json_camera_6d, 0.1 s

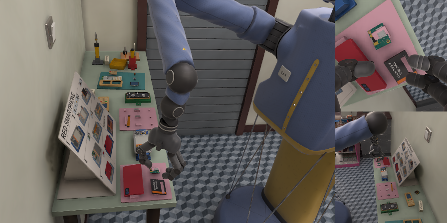R -35 206 1016, -19 84 50, 89 36 -27, 47, tips 0 -36 159, 15 34 160, -15 34 160. Camera 800, 7 -82 -56
{"arm": {"position": [-0.035, 0.206, 1.016], "rotation": [0.411, -0.396, 0.821, 0.891, 0.363, -0.271], "gripper": 0.047, "thumb": [0.000, -0.036, 0.159], "index": [0.015, 0.034, 0.160], "middle": [-0.015, 0.034, 0.160]}}

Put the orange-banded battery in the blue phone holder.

{"arm": {"position": [-0.031, 0.222, 1.003], "rotation": [0.183, -0.474, 0.861, 0.960, 0.277, -0.051], "gripper": 0.047, "thumb": [0.000, -0.035, 0.159], "index": [0.015, 0.034, 0.160], "middle": [-0.015, 0.034, 0.160]}}
